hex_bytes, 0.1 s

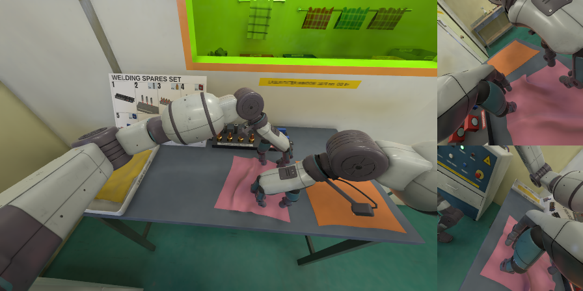R 153 444 199, -1 100 1, -99 -1 17, 37, tips 21 12 154, 30 70 155, 6 70 155. L 190 444 355, -2 100 -1, -98 -2 21, 36, tips 24 -46 153, 30 -102 154, 6 -102 154. Base. Head 5 45. Camera 485, 0 71 71, 100 0 0

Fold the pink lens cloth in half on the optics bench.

8077C38267FB7FF807AF280080080080080080080080080080778C80F7F47F7827B2B800800800800800800800800800800800800800800
